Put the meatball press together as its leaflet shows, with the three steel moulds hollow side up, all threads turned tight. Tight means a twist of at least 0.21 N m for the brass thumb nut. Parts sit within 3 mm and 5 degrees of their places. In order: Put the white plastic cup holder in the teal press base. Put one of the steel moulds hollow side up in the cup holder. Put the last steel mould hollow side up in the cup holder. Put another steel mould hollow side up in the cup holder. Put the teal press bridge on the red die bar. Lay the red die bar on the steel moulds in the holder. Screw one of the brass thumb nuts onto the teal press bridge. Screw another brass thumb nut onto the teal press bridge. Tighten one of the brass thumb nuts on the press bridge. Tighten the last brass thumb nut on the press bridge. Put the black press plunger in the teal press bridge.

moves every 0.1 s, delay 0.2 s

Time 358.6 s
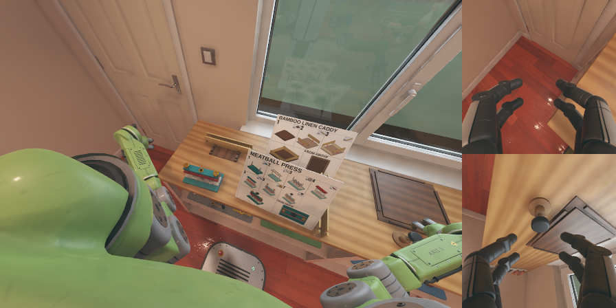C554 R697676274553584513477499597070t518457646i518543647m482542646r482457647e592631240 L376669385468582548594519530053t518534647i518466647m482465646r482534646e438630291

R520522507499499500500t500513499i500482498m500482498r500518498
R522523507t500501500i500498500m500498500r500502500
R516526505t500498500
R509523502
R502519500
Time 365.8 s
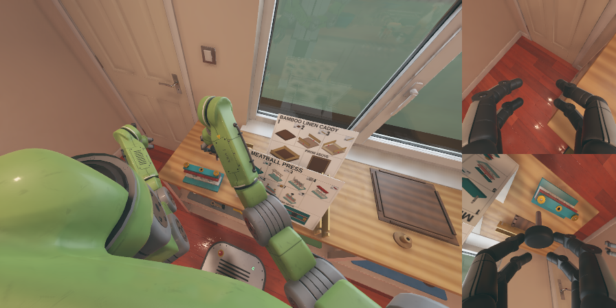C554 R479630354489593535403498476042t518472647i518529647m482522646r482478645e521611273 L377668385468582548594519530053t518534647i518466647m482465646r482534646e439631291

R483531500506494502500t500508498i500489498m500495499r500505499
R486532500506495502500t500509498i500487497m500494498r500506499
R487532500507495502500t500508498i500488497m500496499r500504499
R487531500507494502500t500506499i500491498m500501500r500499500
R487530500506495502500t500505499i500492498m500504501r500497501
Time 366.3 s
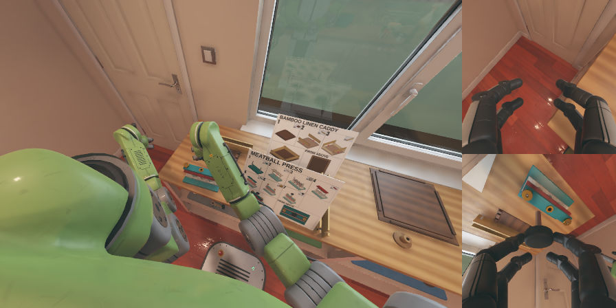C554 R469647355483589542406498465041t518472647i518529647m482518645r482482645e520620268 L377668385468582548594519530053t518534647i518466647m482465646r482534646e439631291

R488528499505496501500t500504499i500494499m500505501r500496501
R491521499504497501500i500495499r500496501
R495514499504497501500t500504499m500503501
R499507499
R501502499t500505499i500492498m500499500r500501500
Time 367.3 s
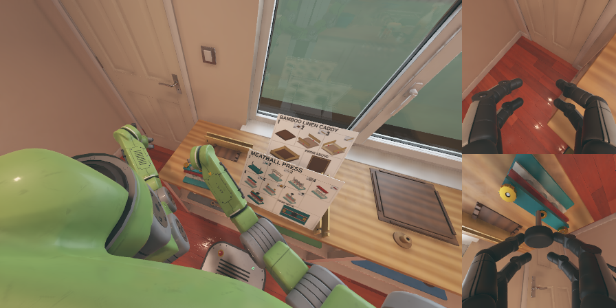C554 R461662355477584549410500457041t518472647i518529647m482520645r482480645e521627264 L377668385468582548594519530053t518534647i518466647m482465646r482534646e439631291

Rm500497499
Ri500489498m500499500r500501500
Rt500507499i500491498m500501501r500499501
Rt500506499i500492498m500502501r500498501
Rt500505499i500493498m500503501r500497501
R501499498t500504499i500494499m500503501r500496501
Rm500504501
Rt500503499i500495499r500497500
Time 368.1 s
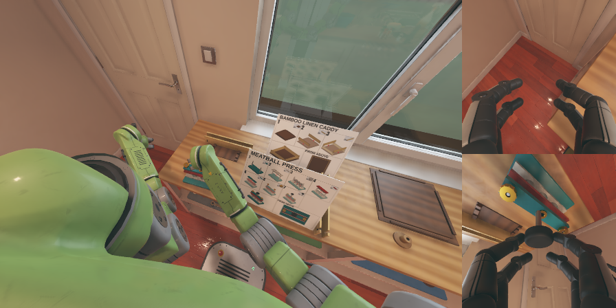C554 R461662355477584549410500457041t518472647i518529647m482521646r482479646e521627264 L377668385468582548594519530053t518534647i518466647m482465646r482534646e439631291

Rr500498500
Rt500505499i500492498m500499499r500501500
Rt500508498i500488497m500494498r500506498
R498500502t500511497i500484496m500490497r500510497e497504504 Le499506502
R493502507501500501500m500492498
R491504510501500502500t500509498i500487497m500497499r500503500
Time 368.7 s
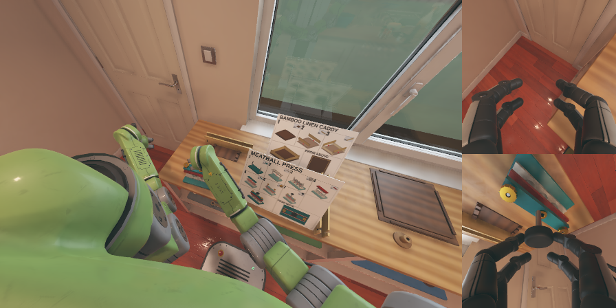C554 R461661356477584549410500457041t518472647i518529647m482518645r482482644e521627265 L377667385468582548594519530053t518534647i518466647m482465646r482534646e438631291

R491504509502500502500t500507499i500489498m500503501r500497502
R495507504t500506499i500492498m500506502r500494502
R498503501501500501500t500505499i500493499m500506502r500494501
R500501499t500504499i500494499m500505501r500495501
R501502498i500495499m500504501r500496501
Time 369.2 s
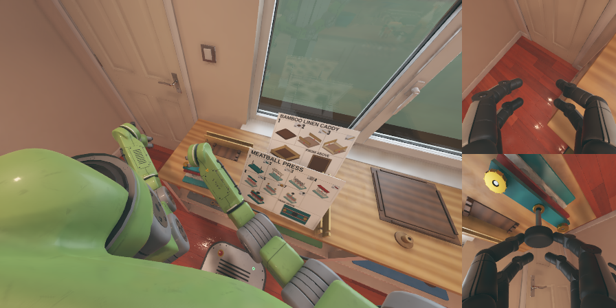C554 R457663360475583551410499457041t518472647i518529647m482519645r482481645e519625267 L377666385468582548594519530053t518534647i518466647m482465646r482534646e439631291

R501504498
R501504499i500494499r500499500
R501503499t500505499i500492498m500499499r500501499
R501503499t500506499i500491498m500498499r500502499
R501502498m500497499r500502499
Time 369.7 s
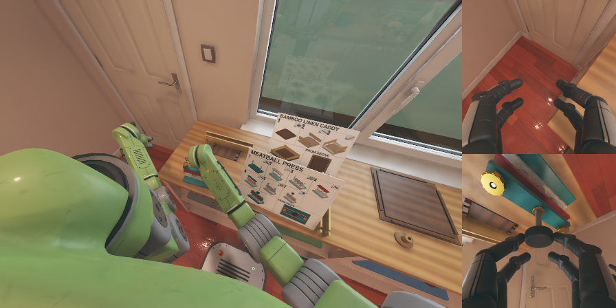C554 R457665360475582551410499457042t518472647i518529647m482522646r482478646e519626267 L377666385468582548594519530053t518534647i518466647m482465646r482534646e438631291

Ri500490498r500503500
Ri500491498r500502500
Ri500492498m500501500r500500501
Rt500505499i500493499r500498501
Rt500504499i500494499m500503501r500497501
Ri500495499r500497500
R500501499t500503499i500495499m500503501r500497500e499506502 Le498506502
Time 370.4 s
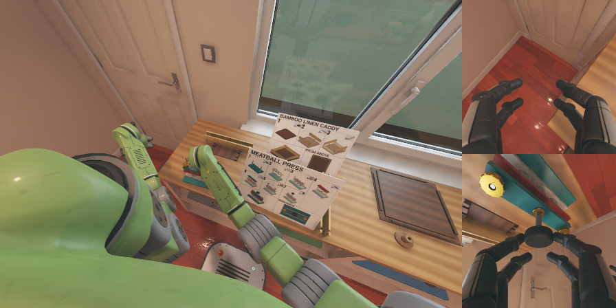C554 R457665360475582551410499457041t518472647i518529647m482521645r482479646e519626267 L377666385468582548594519530053t518534647i518466647m482465646r482534646e438631291

R501506499
R501510498t500504499i500494499m500500499r500501500
R501509499t500507499i500490498m500495499r500505499
R500510498t500509498i500486497m500492498r500508498
R500508499r500507498
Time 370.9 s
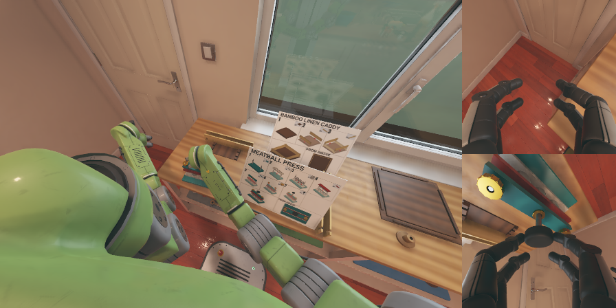C554 R457666360475582551410499457042t518471647i518529647m482523646r482477646e519627266 L377664385468582548594519530053t518534647i518466647m482465646r482534646e438630291

R501506498t500507498i500489497m500498499r500502499
Rt500506499i500492498m500503501r500497501
Rt500505498i500493498m500505501r500495501
Rt500504499i500494499m500505501r500495501
Rt500503499i500495499m500504501r500496501
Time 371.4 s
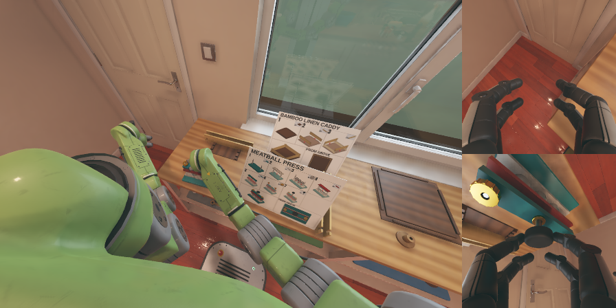C554 R457670360475582551410499457041t518472647i518529647m482518645r482482645e519627266 L377664385468582548594519530053t518534647i518466647m482465646r482534646e438631292

R500500499t500505499i500492498m500501500r500499500
Rt500508498i500487497m500495499r500505499
Rt500504499i500494499m500497499r500503499
Rt500499500i500501500m500501500r500499500
R501499499m500504501r500496501
Rt500498500i500502500m500505501r500495501
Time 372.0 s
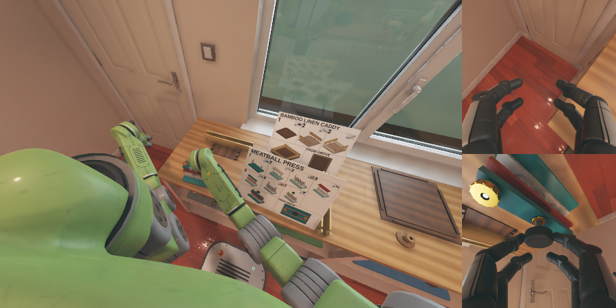C554 R457670360475582551410499457042t518471647i518529647m482520645r482481645e519627266 L377664385468582548594519530053t518534647i518466647m482465646r482534646e438630292

Rt500498500i500502500m500504500r500496500
Rt500497500i500503500m500504500r500496500
Rt500492500i500508500m500512501r500488501
Rt500488500i500512500m500517501r500483501
Rm500515501r500485501
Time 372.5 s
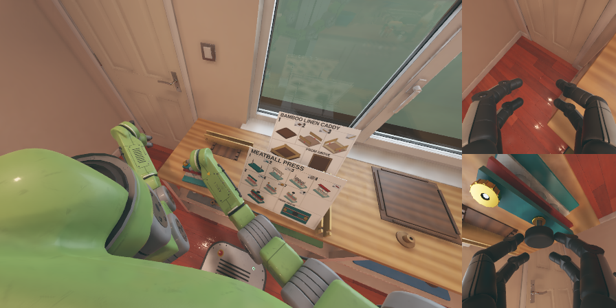C554 R457670360475582551410499457052t518466647i518534647m482528646r482472646e519627266 L377664385468582548594519530053t518534647i518466647m482465646r482534646e438630291

Rr500490500
Rm500504500
Rm500502500
hold
hold
